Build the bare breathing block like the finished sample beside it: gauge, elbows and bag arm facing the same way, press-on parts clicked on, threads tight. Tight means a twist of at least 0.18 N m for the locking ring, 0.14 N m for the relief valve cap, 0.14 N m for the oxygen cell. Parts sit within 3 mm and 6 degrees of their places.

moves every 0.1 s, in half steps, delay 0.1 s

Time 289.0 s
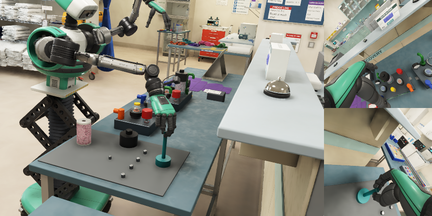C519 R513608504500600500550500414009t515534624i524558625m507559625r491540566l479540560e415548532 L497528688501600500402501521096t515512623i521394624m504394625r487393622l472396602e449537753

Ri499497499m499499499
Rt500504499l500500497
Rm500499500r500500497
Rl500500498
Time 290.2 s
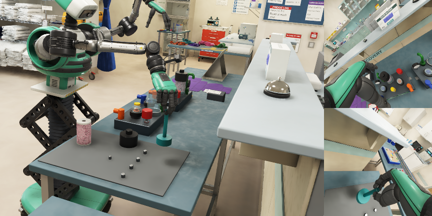C519 R512583510501600500550500414007t515536624i524557625m506559625r490542559l479541554e414538533 L496528688501600500402501521096t515512623i521394624m504394625r487393622l472396602e449537753

R491410571r500501498l500500499
R488424584
R487438594i500496499
R487454602e508468518
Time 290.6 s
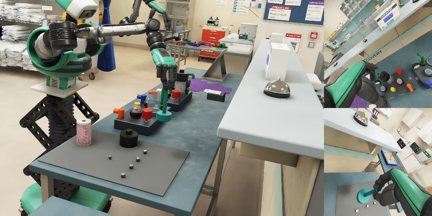C519 R510566526501600500550499414007t515536624i523557625m506559624r490542557l478541553e413532535 L497528688501600500402501521096t515512623i521394624m504394625r487393622l472396602e449537753

R487466608e511470521
R486476612e512472522
R486484615
R486492615
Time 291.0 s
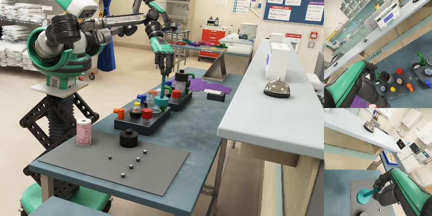C519 R508561550501600500550499413007t515536624i524557625m506559624r490542557l478541553e416526540 L497528688501600500402501521096t515512623i521394624m504394625r487393622l472396602e449537753

R485498614
R486500612e528480537
R485502614e528480540
R485502614e533480547
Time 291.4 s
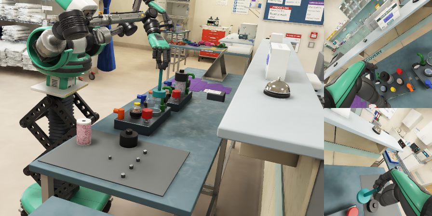C519 R505561573501600500550499413007t515536624i524557625m506559624r490542557l478541553e422522547 L497529688501600500402501521096t515512623i521394624m504394625r487393622l472396602e449537753

R486504615
R486506612
R486510607
R489514591e526486554
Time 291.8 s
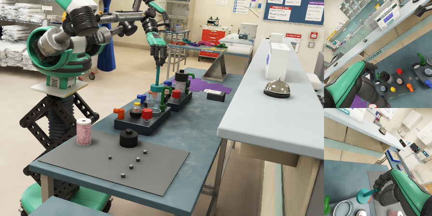C519 R502562597501600500550500414007t515536624i524557625m506559624r490542557l478541553e429520558 L497528688501600500402501521096t515512623i521394624m504394625r487393622l472396602e449537753

R490516573e513476550
R493518546e507482534
R495518523
R499512507
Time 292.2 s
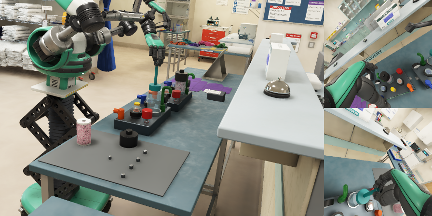C519 R501566608501600500550500414007t515536624i524557625m506559624r490542557l478541553e431517565 L496528688501600500402501521096t515512623i521394624m504394625r487393622l472396602e449537753

R500506500
hold
hold
hold
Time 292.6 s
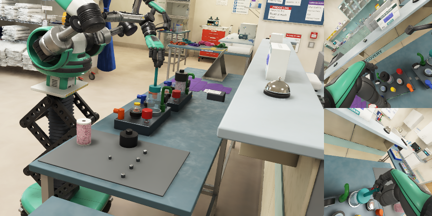C519 R501567608501600500550500414007t515536624i524557625m506559624r490542557l478541553e432517565 L497528688501600500402501521096t515512623i521394624m504394625r487393622l472396602e449537753

hold
hold
R500502500501500499500
R500504500503500497500
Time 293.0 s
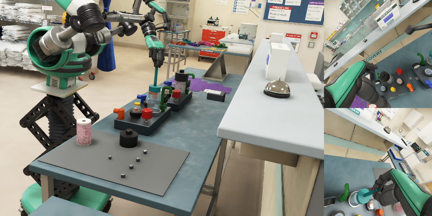C519 R501567608501600501550500414007t515536624i524557625m506559624r490542557l478541553e432518565 L497528688501600500402501521096t515512623i521394624m504394625r487393622l472396602e449537753

R499510501
R497516500
R500518500
R500516500
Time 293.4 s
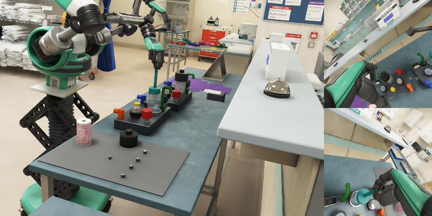C519 R501570608502600502550500414007t515536624i524557625m506559624r490542557l478541553e432519564 L496528688501600500402501521096t515512623i521394624m504394625r487393622l472396602e449537753

hold
Rt500505498i499496498m500499500
hold
hold
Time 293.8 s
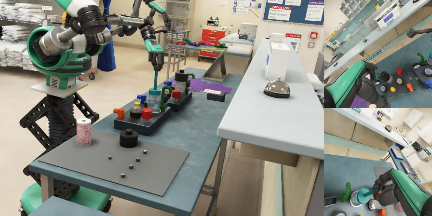C519 R501571608502600502550500414007t514536624i524556624m506559625r490542557l478541553e432519564 L497528688501600500402501521096t515512623i521394624m504394625r487393622l472396602e449537753

R500518500
R500536500
R500552500
R500554500e510518498
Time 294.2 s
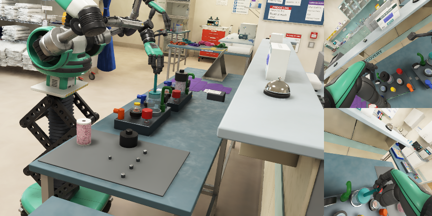C519 R501577608502600501550500414007t514536623i524556624m506559625r490542557l478541553e434522563 L497528688501600500402501521096t515512623i521394624m504394625r487393622l472396602e449537753

R499558499e510516501
R500556500
R500554500
R499550501
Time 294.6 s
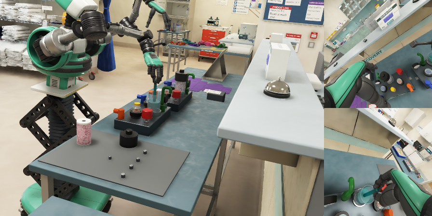C519 R501589608502600501550500414007t514536623i524556624m506559625r490542557l478541553e436526563 L496528688501600500402501521096t515512623i521394624m504394625r487393622l472396602e449537753

R499540499
R499528499
R500512500
hold
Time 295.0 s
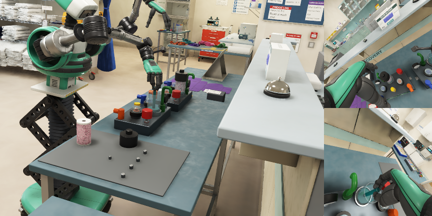C519 R501596608502600501550500414006t514536623i524556624m506559625r490542557l478541553e437529563 L497528688501600500402501521096t515512623i521394624m504394625r487393622l472396602e449537753

hold
Rt502505499m500498500
hold
hold
Rt501503500i499498500m500499500
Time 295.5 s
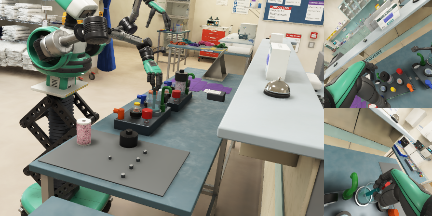C519 R501596608502600501550500414007t515536624i524556624m506559625r490542557l478541553e437529563 L497528688501600500402501521096t515512623i521394624m504394625r487393622l472396602e449537753

Rt499500500i500499500m500501500
R500500500500498500500t499499500i500501500
Rt499498499i500502499m500502499
R499500499500498500500i500503500m500503500
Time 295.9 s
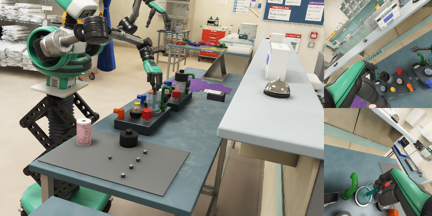C519 R501596608502600501551500414009t514534624i524557625m506560625r490542557l478541553e437529563 L497528688501600500402501521096t515512623i521394624m504394625r487393622l472396602e449537753

Rt500497500i500503500m500504500
R500498500500498500500t500495500i500506500m500505500r500498502l500499502
R499494501i500506500m500504500r500498504l501498503
R499476501500498500500t501496501i500505501r500497504l501497503
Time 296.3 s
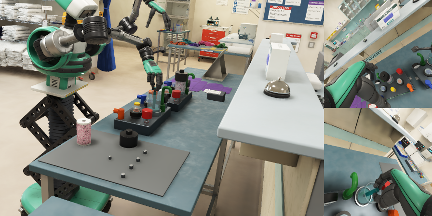C519 R501596608502600501552500415017t514531624i524562624m506564625r490541558l478540553e437528563 L497528688501600500402501521096t515512623i521394624m504394625r487393622l472396602e449537753

R497452497500496500500t501496501i500504501m500503501r500500506l501499504e486474498
R491426489500488500500t501491501i500508501m500508501r500500504
R478410480500478500500t500487500i500513500m500513500r500501503l500501503
R460412460500474500500t500483500i500517500m500516500r500500502
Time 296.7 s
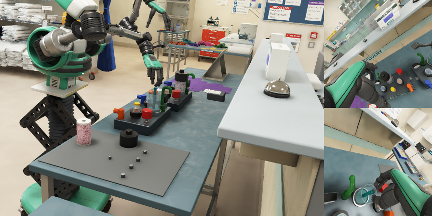C519 R500584607502600501557500418031t515524625i524569626m506570626r490540564l479539558e431523559 L497529688501600500402501521096t515512623i521394624m504394625r487393622l472396602e449537753

R445426444500472500500t500483500i500517500m500517500
R435444432499472501500i500512500l500500501e413490417
R429458426499472501500
R425470422499472501500
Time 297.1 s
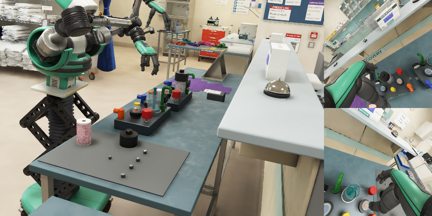C519 R488570595502600501573500431067t515506625i524588626m506589626r490540566l479539559e414521542 L497528688501600500402501521096t515512623i521394624m504394625r487393622l472396602e449537753

R423478421500472500500
R422486420500472500500
R423492418499472501500
R423498418499472501500
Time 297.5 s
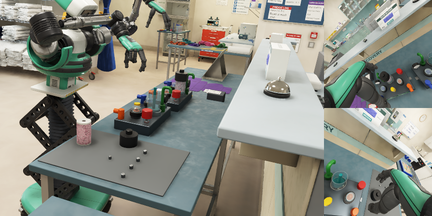C519 R472566579502600502585499447070t515505625i524589625m506590626r490540566l478539560e390533526 L497528688501600500402501521096t515512623i521394624m504394625r487393622l472396602e449537753

R422502420499472501500
R422508420499472501500
R425516419499472501500
R426526421499474501500e393610515
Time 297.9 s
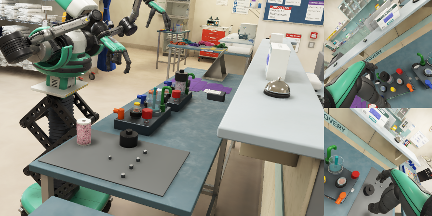C519 R456567562502600501594499466070t515505625i524589625m506590626r490540566l478539560e366554521 L496528688501600500402501521096t515512623i521394624m504394625r487393622l472396602e449537753

R428538425500474503500e402610529
R432550429499472501500e413608544
R438564434499470501500e416596556
R445576444499472501500e426582562
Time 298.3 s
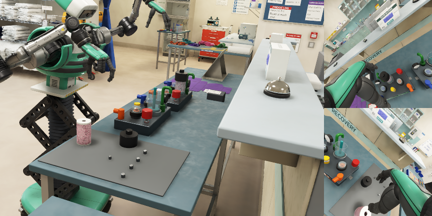C519 R441576546501600501599499485070t515505625i524589625m506590626r490540566l478539560e346576530 L496528688501600500402501521096t515512623i521394624m504394625r487393622l472396602e449537753

R456588454499472501500e436568563
R466596466499472501500e447552560
R476598475499474501500e457536553
R487586485497478500500e468522541
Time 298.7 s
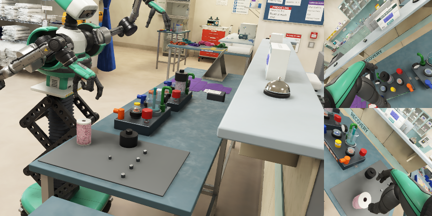C519 R432595538500600501600500505070t515505625i524589625m506590626r490540566l478539560e334588543 L496528688501600500402501521096t515512623i521394624m504394625r487393622l472396602e449537753

R493572493497482500500e480512528
R497552497499488501500e485500513
R500534500500492500500e489492506
R500516500
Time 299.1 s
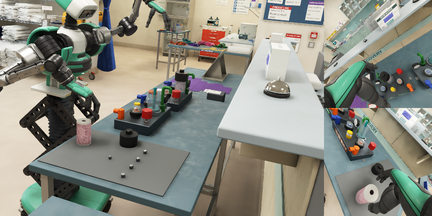C519 R430609536499600500599501516070t515505625i524589625m506590626r490540566l478539560e331588546 L496528688501600500402501521096t515512623i521394624m504394625r487393622l472396602e449537753

hold
hold
hold
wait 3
R500516500e493486499
